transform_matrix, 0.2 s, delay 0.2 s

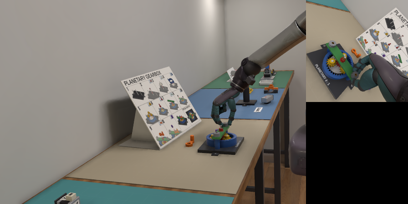R 472 -221 74, -1 0 -100, 85 53 -1, 17, tips 14 29 124, 24 61 125, 6 61 125, -10 41 58, -22 41 53. Camera -91 1127 467, 54 -82 -20, -84 -53 -8
matrix: -0.533 0.846 -0.010 0.472 0.846 0.533 -0.001 -0.221 0.005 -0.009 -1.000 0.074; gripper: 0.017; thumb: 0.014 0.029 0.124; index: 0.024 0.061 0.125; middle: 0.006 0.061 0.125; ring: -0.010 0.041 0.058; little: -0.022 0.041 0.053

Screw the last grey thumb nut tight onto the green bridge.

matrix: 0.225 0.974 -0.003 0.471 0.974 -0.225 0.000 -0.220 0.000 -0.003 -1.000 0.073; gripper: 0.002; thumb: 0.017 0.042 0.121; index: 0.023 0.055 0.124; middle: 0.006 0.057 0.123; ring: -0.011 0.042 0.056; little: -0.022 0.041 0.051
